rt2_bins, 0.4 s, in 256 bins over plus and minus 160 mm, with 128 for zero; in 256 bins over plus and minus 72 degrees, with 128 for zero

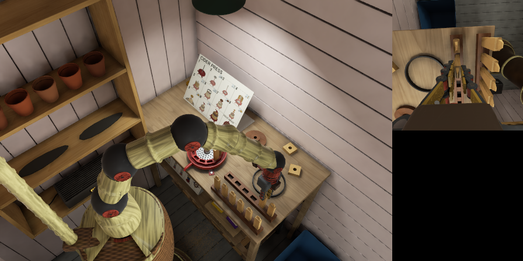R 112 -607 139, 0 1 -100, -57 82 1, 13. Base. Camera -498 -314 1442, 61 -2 -79, -9 -99 -5

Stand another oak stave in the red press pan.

0 154 141 185 128 128 133 255 128 128 128
